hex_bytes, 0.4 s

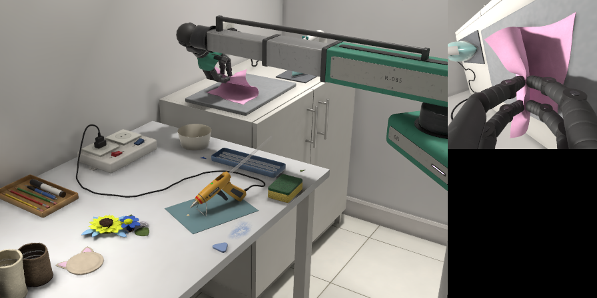R -7 653 2024, 47 71 52, -47 71 -53, 0, tips 18 -3 146, 18 12 146, -18 11 146, -18 -4 147. Camera 1555, -1 42 91, 100 2 0

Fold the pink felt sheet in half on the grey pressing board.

7FF8D58DC800800800FFF800800800800800800800800800800800800
